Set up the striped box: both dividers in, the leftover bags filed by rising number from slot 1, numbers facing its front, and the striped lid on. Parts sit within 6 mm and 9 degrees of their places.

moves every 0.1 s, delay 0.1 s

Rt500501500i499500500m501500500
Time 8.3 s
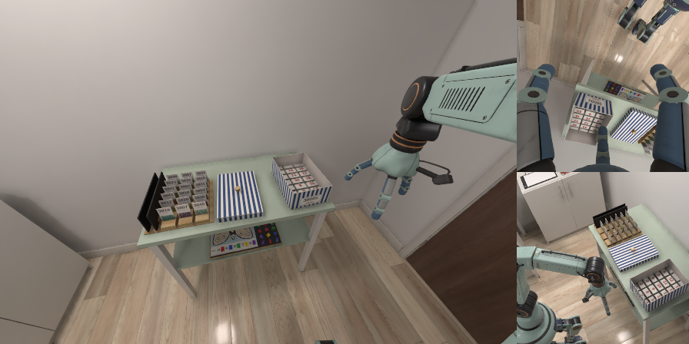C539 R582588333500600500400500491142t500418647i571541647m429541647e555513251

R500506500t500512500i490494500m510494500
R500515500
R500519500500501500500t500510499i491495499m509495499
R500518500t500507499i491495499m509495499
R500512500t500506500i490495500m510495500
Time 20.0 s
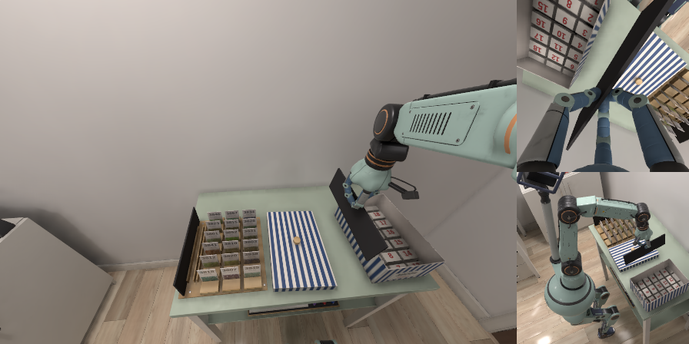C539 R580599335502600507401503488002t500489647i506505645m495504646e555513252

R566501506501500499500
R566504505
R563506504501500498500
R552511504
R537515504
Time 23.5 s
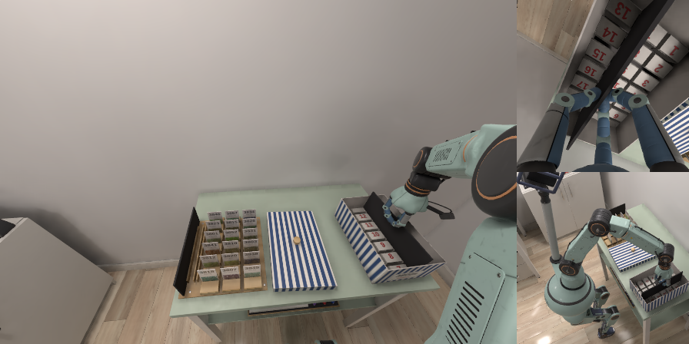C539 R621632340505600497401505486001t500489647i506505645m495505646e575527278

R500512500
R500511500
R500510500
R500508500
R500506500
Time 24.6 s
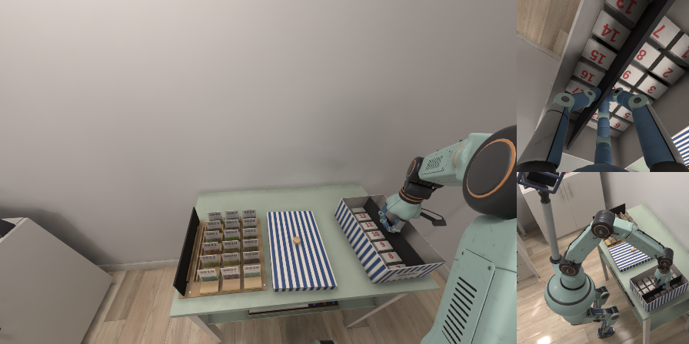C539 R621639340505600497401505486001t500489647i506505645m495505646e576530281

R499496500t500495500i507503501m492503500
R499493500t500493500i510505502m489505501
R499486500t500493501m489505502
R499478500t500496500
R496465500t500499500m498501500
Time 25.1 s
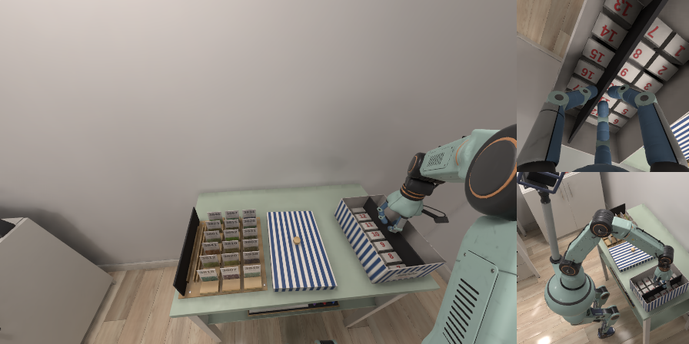C539 R620633339505600497401505486022t500481647i516510646m484510647e575528279

R488458499i501500500
R468464498
R449478496500500500500
R440490495
R437497495500500501500
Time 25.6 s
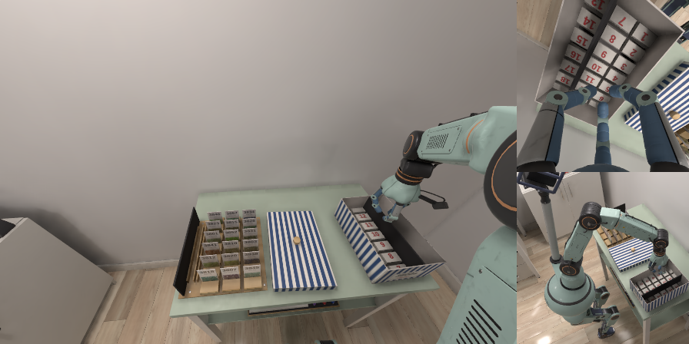C539 R604618338506600497401505487022t500481647i517510646m484510646e566521271

R437500496
R437500496
R437500495500501502500
R436501495501501502500
R436501495
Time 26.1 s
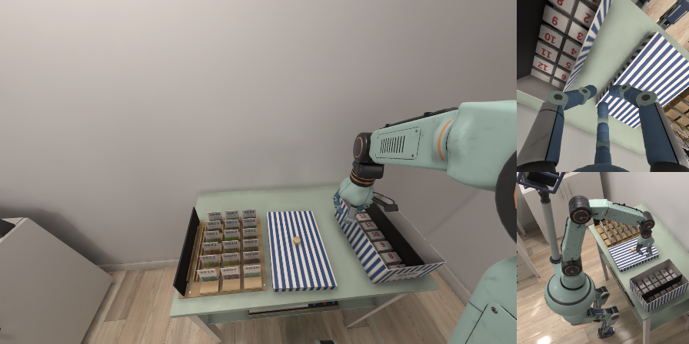C539 R570618335505600497401505487022t500481647i517510646m484510646e556516261

R436500496
R435501496500501502500
R435501495
R436500495
R436500496500500502500
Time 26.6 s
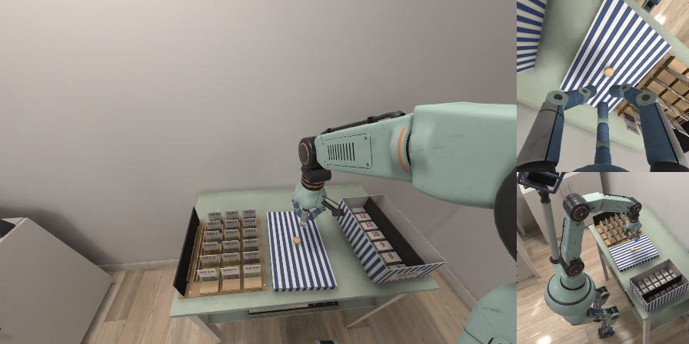C539 R532617332504600498401504488022t500481647i517510646m484510646e550515259

R436501496500501503500
R435501495
R436501495
R435501496501500502500
R435501496
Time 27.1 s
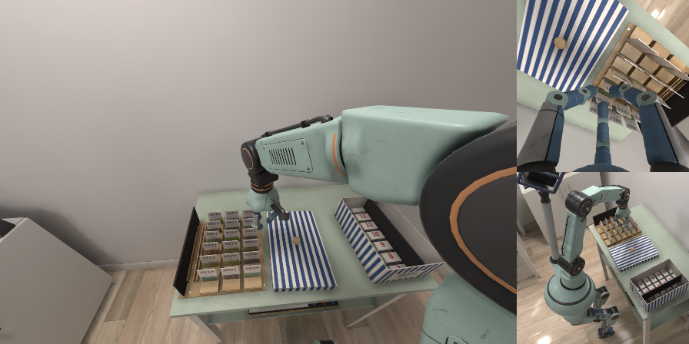C539 R501617329503600499401502489022t500481647i517510646m484510646e543518263

R435501496
R435502495500501502500
R435502495
R435501495
R436503496
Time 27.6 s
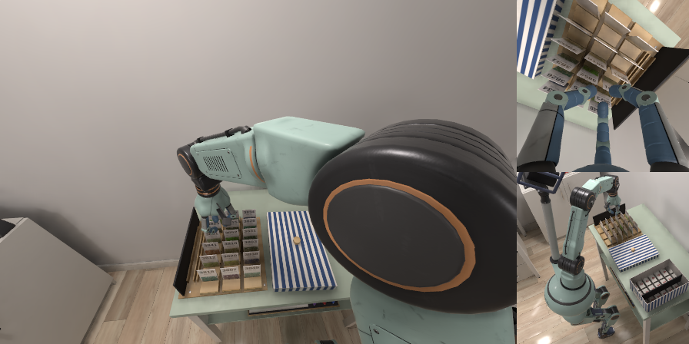C539 R466617327501600500400501490022t500481647i517510646m484510646e527525271

R439512496
R446522496
R464534497
R484540499
R496533501
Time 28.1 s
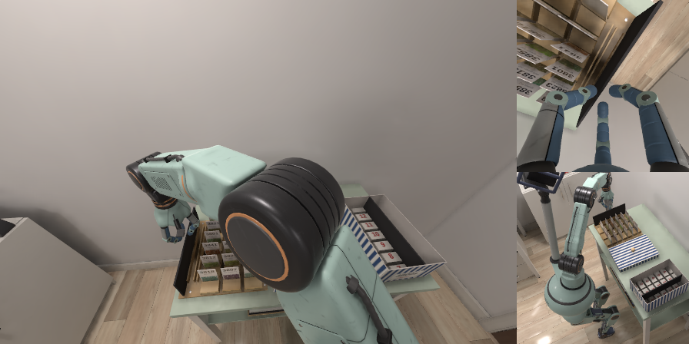C539 R440631324501600500400501490022t500481647i517510646m484510646e506540277

R499522501
R500513500
R501508500
R500504500
R500502500
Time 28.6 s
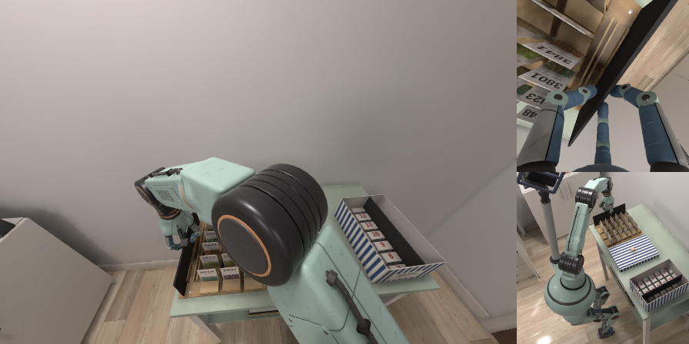C539 R440638325500600500400500490022t500481647i517510646m484510646e505542279

R500501500
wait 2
Rt500505500i496498500m504498500
R499501501
Rt500505500i496498500m504498500
Rt500505500i496497500m504497500
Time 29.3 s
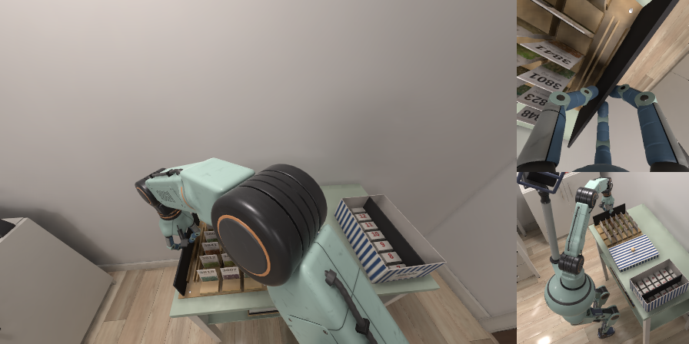C539 R439638325500600500400500490015t500485647i514508647m486508646e505542279

Rt500505500i496497500m504497500
Rt500505500i496497500m504497500
Rt500500499i495497500m500499500
Ri494497499m499500499
Rt500500499i494496499
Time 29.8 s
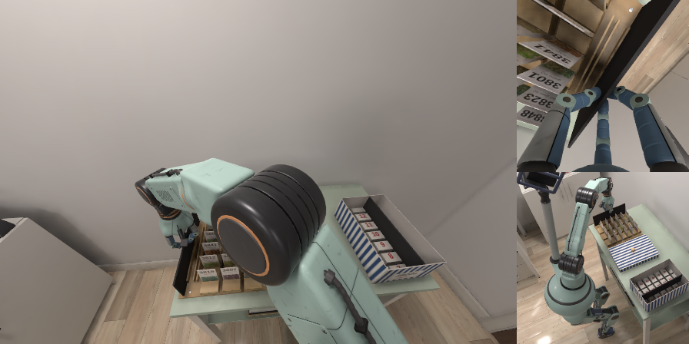C539 R439638325500600500400500490008t500487647i510506648m489506647e505542279

R500498500t500505498i496497497m504497498
R500490500t500510496i492494494m510494495
R500480500t500514493i488491490m515492492
R500466500t500514493i487490490m513492492
R500454500i488490491m511492493
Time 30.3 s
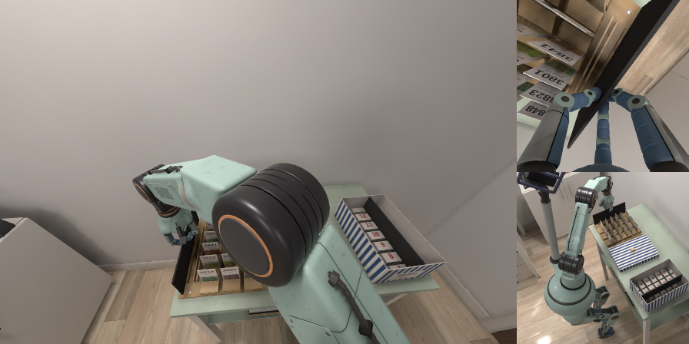C539 R439634325500600500400500490002t500489647i505505646m493505645e506541278

R500445500i487491491m512492493
R504441500m512492492
R519447501
R537459503
R551475504501500500500
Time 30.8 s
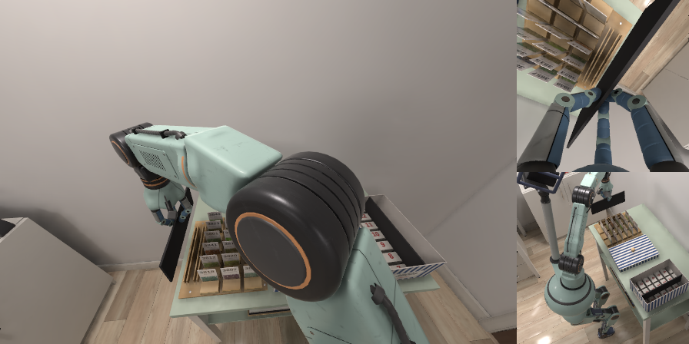C539 R445604325500600500400500490002t500489646i505505646m493505645e516531273

R559488504
R562496503
R563499504500500499500
R562500504501500499500
R562500504
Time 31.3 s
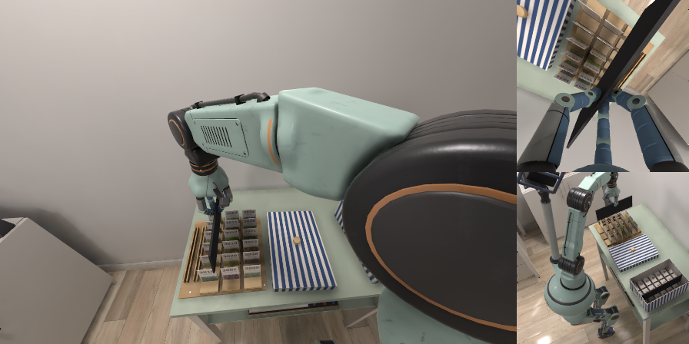C539 R477599327499600501400500490002t500489646i505505646m493505645e537519263

R563499504501499498500
R563499504501499498500
R563500504
R562500504501500498500
R562500504502499498500
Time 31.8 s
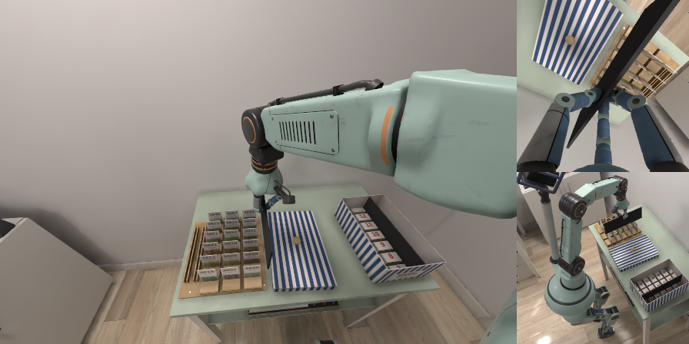C539 R512599330500600503401501489002t500489646i505505646m493505645e550513252

R563500504
R564499504
R564499505501500498500
R563500505502500498500
R563500505
